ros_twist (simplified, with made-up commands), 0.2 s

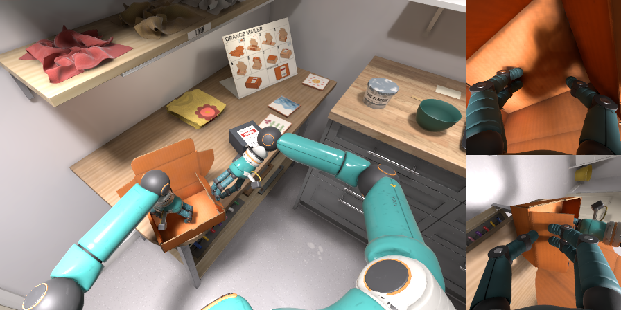R 477 -172 908, 1 70 -71, 0 71 70, 15, tips 0 -17 146, 12 15 146, -12 15 146. L 529 -24 820, 9 -9 -99, 57 82 -2, 69, tips 0 45 146, 12 -40 147, -12 -42 147. Base. Camera 105 21 1582, 55 -35 -76, -52 -86 2

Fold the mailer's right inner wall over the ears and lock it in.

right_twist: {linear: {x: -0.001, y: 0.050, z: -0.021}, angular: {x: -0.69, y: 0.03, z: -0.04}}
right_gripper: {position: 0.017}
right_thumb: {thumb_x: 0.000, thumb_y: 0.000, thumb_z: 0.000}
right_index: {index_x: 0.000, index_y: 0.000, index_z: 0.000}
right_middle: {middle_x: 0.000, middle_y: 0.000, middle_z: 0.000}
left_twist: {linear: {x: 0.000, y: 0.000, z: 0.000}, angular: {x: 0.00, y: 0.00, z: 0.00}}
left_gripper: {position: 0.081}
left_thumb: {thumb_x: 0.000, thumb_y: 0.000, thumb_z: 0.000}
left_index: {index_x: 0.000, index_y: -0.006, index_z: 0.001}
left_middle: {middle_x: 0.000, middle_y: 0.000, middle_z: 0.000}
cmd_vel: {linear: {x: 0.000, y: 0.000}, angular: {z: 0.00}}
